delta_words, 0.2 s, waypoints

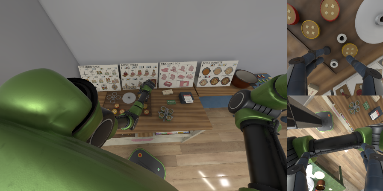R 300 205 17, 0 100 0, 54 0 84, 126, tips 0 -75 146, 12 74 147, -12 74 147. L 1 827 595, 0 100 -1, -68 1 73, 56, tips 0 37 145, 12 -36 147, -12 -36 146. Base. Head 33 54. Camera 1706, 0 81 59, 100 0 0

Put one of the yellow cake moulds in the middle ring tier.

L left 35 down 16 away 29 ccw 2 open 1t500500500i500501500m500500500 B500500500
